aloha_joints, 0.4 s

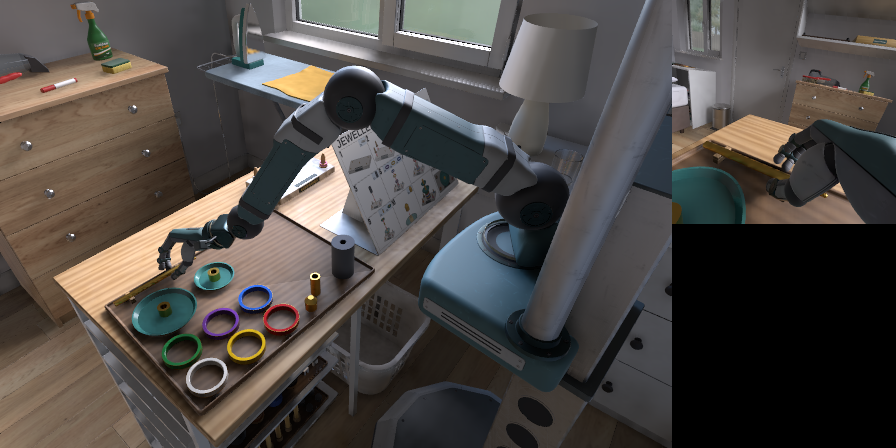R joints -34 58 90 -25 39, 639 424 848, 14 55 -82, 98 5 20, 21, tips 15 29 124, 24 65 126, 6 65 125. Torso joints 636. Base. Camera -139 668 1534, 56 -56 -61, -71 -71 0
[-0.586, 1.009, 1.566, -0.432, 0.683, 0.22, 0.015, 0.029, 0.124, 0.024, 0.065, 0.126, 0.006, 0.065, 0.125, 0.636, 0.000, 0.000, 0.000]

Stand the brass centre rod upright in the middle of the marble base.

[-0.587, 1.015, 1.563, -0.435, 0.683, 0.17, 0.015, 0.032, 0.124, 0.024, 0.060, 0.126, 0.006, 0.061, 0.126, 0.636, 0.000, 0.000, 0.000]
